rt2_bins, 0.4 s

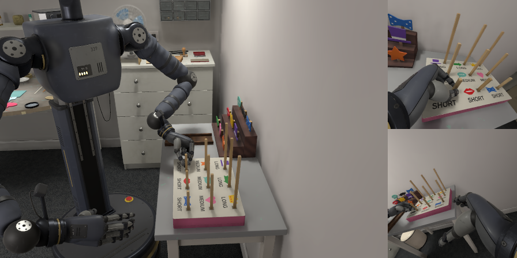R 545 -212 126, -39 80 -46, 88 47 8, 96, tips 15 -12 123, 21 106 124, 4 106 125, -13 107 122, -28 104 102. L 442 162 74, 64 -49 -59, -61 -79 -1, 0, tips 16 -37 125, 16 -56 126, 6 -45 62, -10 -43 56, -22 -42 51. Base. Camera 1164 -497 719, -64 62 -46, 70 71 -1

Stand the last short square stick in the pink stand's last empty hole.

0 128 128 128 128 128 128 0 128 128 128 128 128 128 128 128 128 128 128 128 128 128 128 128 128 128 128 128 128 239 129 132 128 127 123 128 128 128 128 128 128 128 128 128 128 128 128 128
